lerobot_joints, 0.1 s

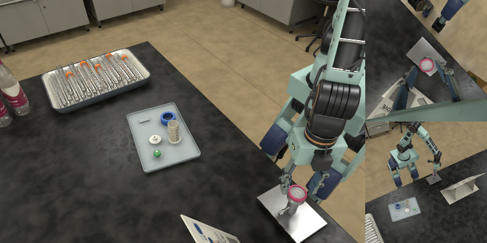R joints -18 20 14 122 -7 39 -21, 374 196 136, 0 0 -100, -84 54 0, 60. Torso joints 344. Base. Camera 812 402 763, -35 -63 -69, -85 53 -5
{"j1.pos": -17.9, "j2.pos": 19.6, "j3.pos": 13.5, "j4.pos": 122.3, "j5.pos": -7.5, "j6.pos": 39.0, "j7.pos": -20.7, "grip.pos": 43, "t1.pos": 344.4, "forward.pos": 0.0, "left.pos": 0.0, "turn_left.pos": 0.0}

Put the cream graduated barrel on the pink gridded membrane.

{"j1.pos": -14.4, "j2.pos": 15.7, "j3.pos": 13.8, "j4.pos": 121.8, "j5.pos": -5.7, "j6.pos": 43.1, "j7.pos": -25.2, "grip.pos": 43, "t1.pos": 344.3, "forward.pos": -0.1, "left.pos": 0.0, "turn_left.pos": 0.0}
